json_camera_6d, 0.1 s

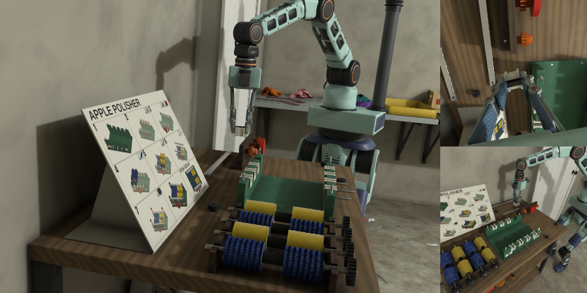R 62 -63 1328, -7 97 23, 100 8 -1, 28. Base. Camera 400, 7 -97 -23
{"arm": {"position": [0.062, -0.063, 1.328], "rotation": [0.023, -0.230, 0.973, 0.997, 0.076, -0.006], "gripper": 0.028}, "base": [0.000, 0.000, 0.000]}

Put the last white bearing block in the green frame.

{"arm": {"position": [0.093, -0.051, 1.281], "rotation": [0.145, -0.219, 0.965, 0.987, 0.099, -0.125], "gripper": 0.020}, "base": [0.000, 0.000, 0.000]}
